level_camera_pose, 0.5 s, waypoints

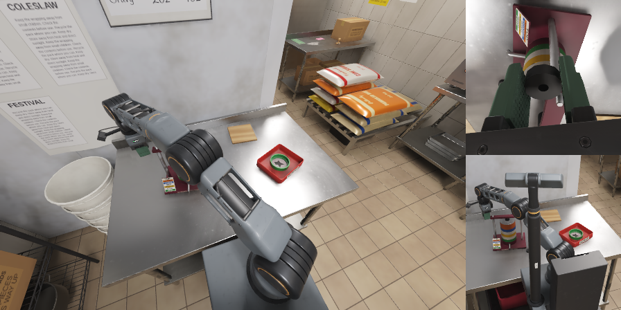R -349 488 464, -1 100 0, -46 0 89, 30. Base. Head -18 48. Camera 747, 0 75 66, 100 0 0
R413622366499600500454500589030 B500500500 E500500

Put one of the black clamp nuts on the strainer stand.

R421620373499600500436499576001
